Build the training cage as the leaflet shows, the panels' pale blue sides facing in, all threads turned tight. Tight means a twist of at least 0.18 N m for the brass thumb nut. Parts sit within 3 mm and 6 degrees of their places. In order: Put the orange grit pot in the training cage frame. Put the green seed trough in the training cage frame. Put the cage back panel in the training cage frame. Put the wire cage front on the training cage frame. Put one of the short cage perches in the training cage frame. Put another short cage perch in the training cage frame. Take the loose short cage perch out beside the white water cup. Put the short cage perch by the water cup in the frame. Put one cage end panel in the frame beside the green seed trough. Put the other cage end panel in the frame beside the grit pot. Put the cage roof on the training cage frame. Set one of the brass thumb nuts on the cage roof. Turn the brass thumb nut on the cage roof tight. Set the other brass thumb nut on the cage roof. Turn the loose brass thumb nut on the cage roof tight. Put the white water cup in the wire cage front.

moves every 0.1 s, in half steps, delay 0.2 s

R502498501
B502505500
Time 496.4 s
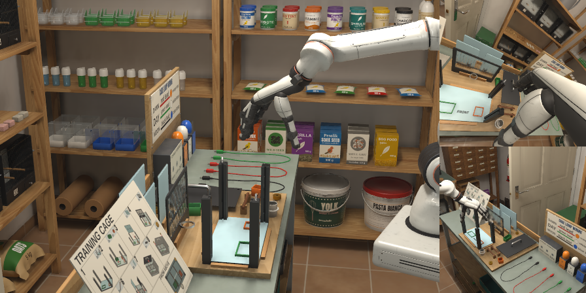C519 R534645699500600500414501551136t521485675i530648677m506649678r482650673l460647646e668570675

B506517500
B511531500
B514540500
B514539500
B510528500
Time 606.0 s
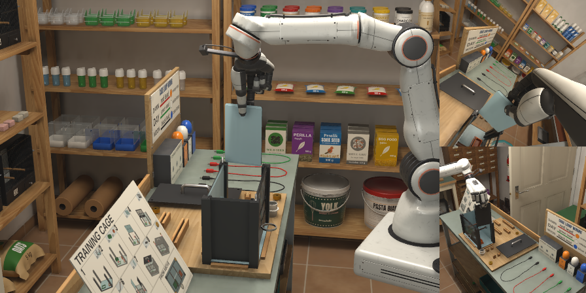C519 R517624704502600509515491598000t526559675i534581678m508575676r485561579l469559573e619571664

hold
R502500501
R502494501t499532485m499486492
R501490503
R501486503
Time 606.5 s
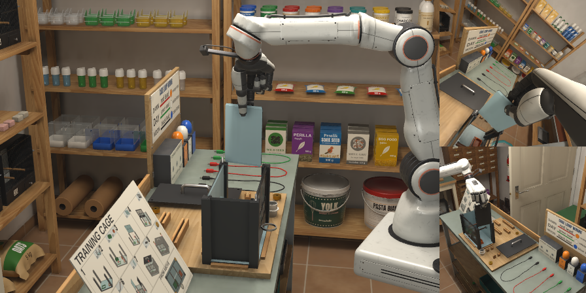C519 R517624703502600509515491598000t526559675i533581678m509575676r485561579l469559573e619571664

hold
Rt498532485
R504498501
hold
R504498501500498500500
R504500500500492500500t497532485
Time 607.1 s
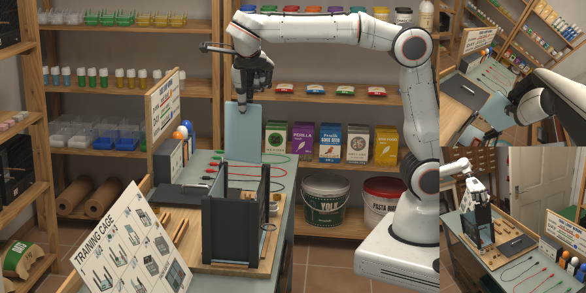C519 R517622704502600509515491598000t526559675i533581678m510575676r485561579l469559573e619571664

R506500500502484501500
R509500499502476501500
R509500499502474501500
R508502501502482501500t496532485
R506506500502490501500
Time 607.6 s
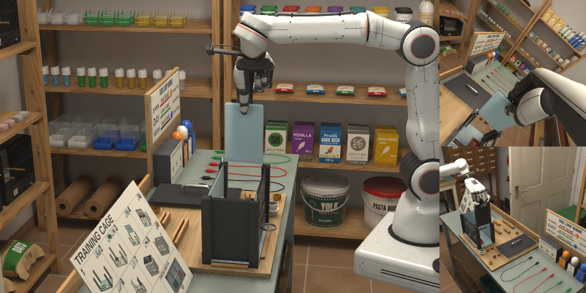C519 R517623704501600510501490599000t526559675i533580678m510575676r485561579l469559573e624570664

R502508501
R502508501
hold
hold
R504498501t495532485
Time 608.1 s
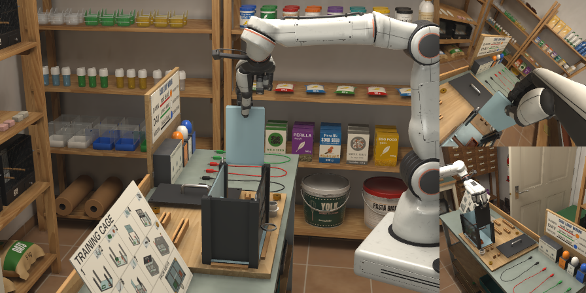C519 R518625703500599511495489599000t525559675i533580678m510576676r485561579l469559573e628569664

hold
R502500501
R502508501498502499500
R499520502498504499500
R499540502
R502560501
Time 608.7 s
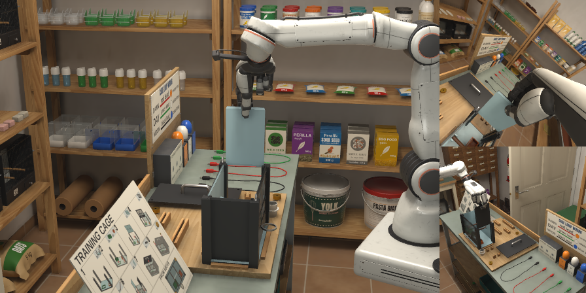C519 R518626703500599511495489599000t525558675i533580678m510576676r485561579l469559573e628569664

R504572501
R504576501t494532485i497483493m497486493
R502576501
R502578501
R502578501
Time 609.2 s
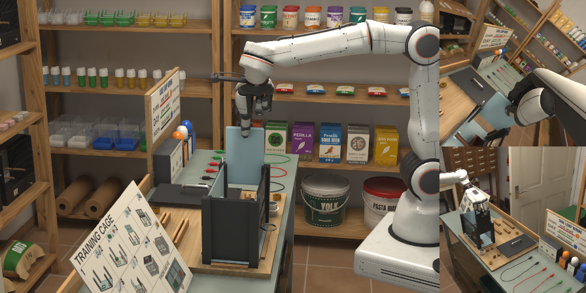C519 R518642704501599510497490599000t524559675i533580678m509576676r485561579l469559573e626570664

R504578501
R504566501
R504552501
R504534501
R504522501
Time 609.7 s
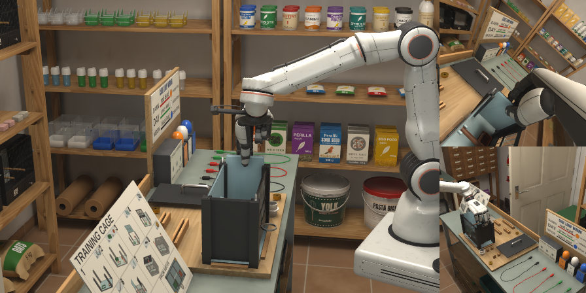C519 R518664704501599510497490599000t523558675i533580678m507576676r485561579l469559573e622570664

Rt494531485m500487493
R504502501
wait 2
R502500501t496516494i499491497m500493497
Rt499500500i500499500m500499500
Rt500499500i500501500m500501500
R504500501t500499500i500502500m500502500
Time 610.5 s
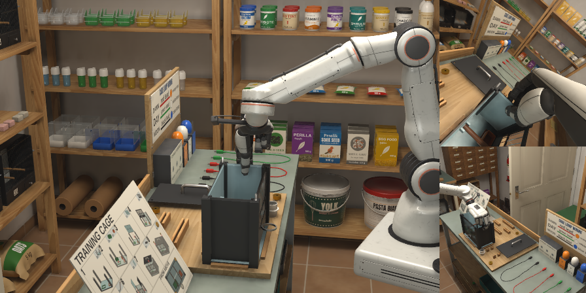C519 R518669704500599510497490599000t523558675i533580678m508576676r485561579l469559573e620571664

Rt500499499m500502499
R502498501t500498500i500502500m500502500
Rt499492501i500506500m500507501r500498505l501498503
Rt498491501m500508501l501497505
Ri500502500m501506501r500498510l501497508
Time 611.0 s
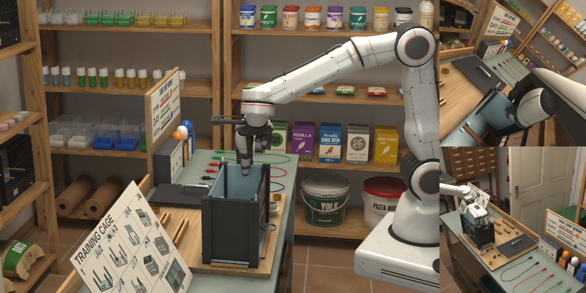C519 R518669704501599510497490599005t524555675i533583678m508579676r485561579l469559573e620571664

R502490501t499497501r500499507
R502464501r500501505l500500504
R496440509500502500500t500496500i500504500m500505500r500500503l501500503
R477432532498504499500t500496500
R456446556496506500500r500499502l501500502
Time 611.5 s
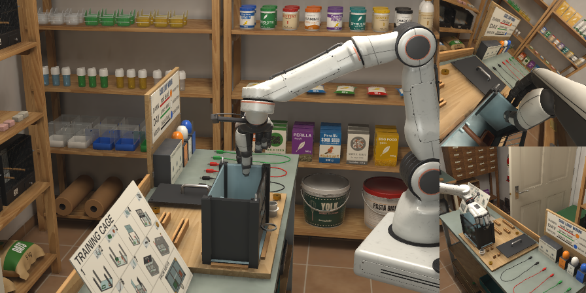C519 R518666704501599510497490599020t522546677i533587678m509587678r486558590l469556582e621570664

R440482575496508500500r500499502
R434516584496510500500
R432536585496510500500
R435544582495510502500
R441552578497510503500
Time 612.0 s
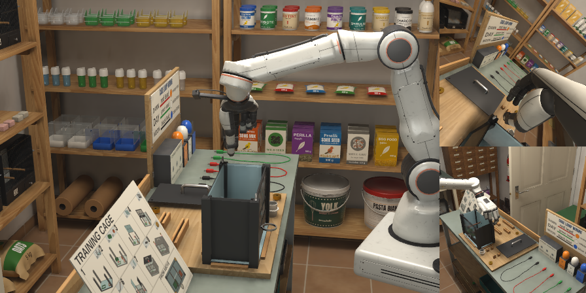C519 R505657718502600506503494600028t521542677i533591678m509591678r486557594l470556584e609574668

R442556576499510504500
R443562572498508506500
R447570567498508506500
R456582558499508504500
R464586548499506504500
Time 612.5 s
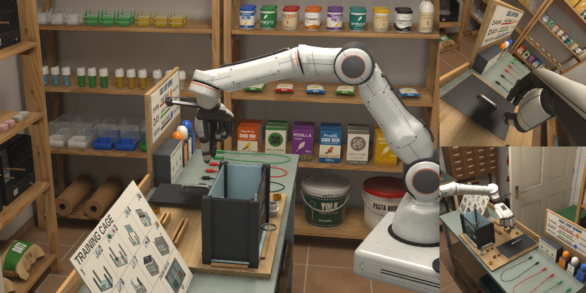C519 R488672739502600501512499599028t522542677i533591678m509592678r486557594l470556585e586587678

R477582530
R491564516
R499534504
hold
hold
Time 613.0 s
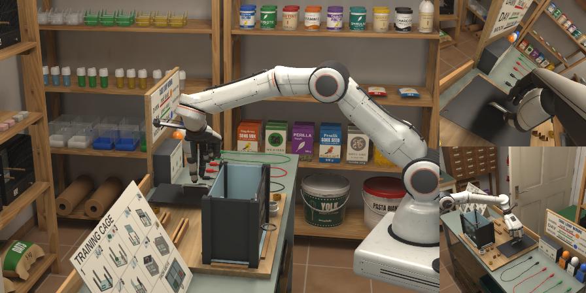C519 R479693750501600499517501599028t522542677i533591678m509592678r486557594l470556585e573600686

hold
R502514501
R501526498500502500500t500503500i500497500m500498500
R503530499t500505500i500495500m500495500
R503524499t500505500i500495500
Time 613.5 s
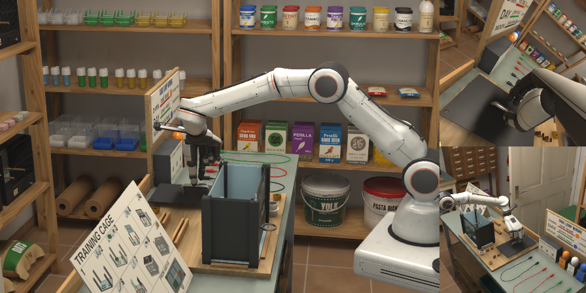C519 R479695750500600500517500599028t522542677i533591678m509592678r486557594l470556585e573600686

R504514501t500505500i500495500m500495500
R502504501t500503499i500498499m500499499
Rt501514496i499493498m500494498r500500497l500500497
Rt499503500i500496500m500496500r500499500l500499500
Rt499496501r500500501l500500501
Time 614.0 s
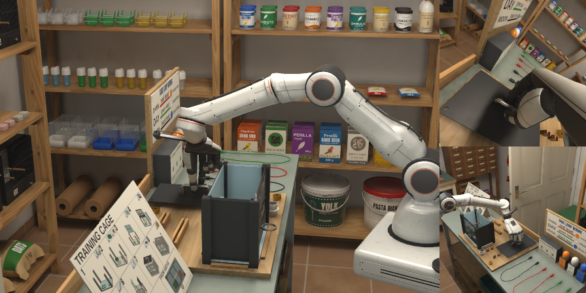C519 R479701750500600500518500598015t522549676i533584678m509585677r486557594l470556585e571602686

Rt500505498i500498499m500499499r500501500l501500500
Rt502522492i498491496m499492496r500501497l501501497
Rt504535485i497485493m499486492r500500496l501501496
Rt504533485i497484493m499485492r500500496l501501496
Rt504533486i497482493m499483492r500500496l501501496
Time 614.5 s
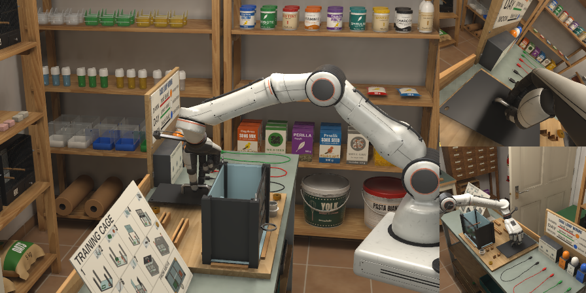C519 R479701750500600499518500598007t521553675i533581677m509582677r486557592l470556583e571602686

Rr500501496
Rr500501496l500501497
Rm499484492r500501496l500501497
hold
Rr499501496l500501497
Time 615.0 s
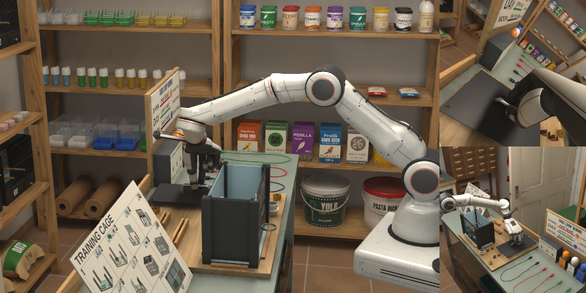C519 R479701750500600500518500598005t521555675i533581677m509581676r486558585l470557577e571602686

hold
R502490501
R502476501r500502499l500501499
R502452501
R503424499
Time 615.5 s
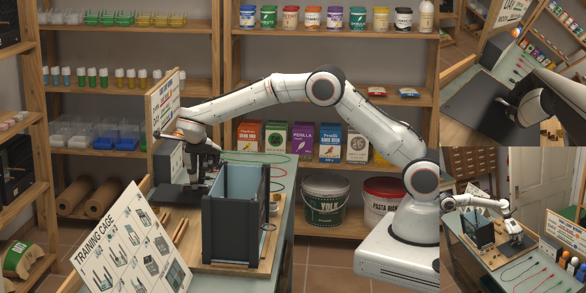C519 R479700750500600500518500598005t521555675i533581677m509581676r486559580l469559573e571602686

R505404498
R505390498500498500500
R506388491500494500500
R509390482500488500500
R517396468500480500500
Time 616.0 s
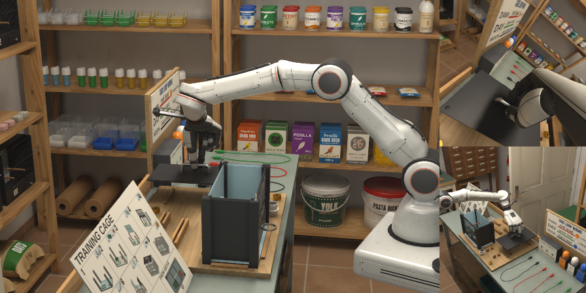C519 R479680749500600500517500599005t521555675i533581677m509581676r486560580l469560572e576597684

R524402451500472500500
R530418435499462497500
R536440420499452497500
R542460411500448500500
R544476406499446502500
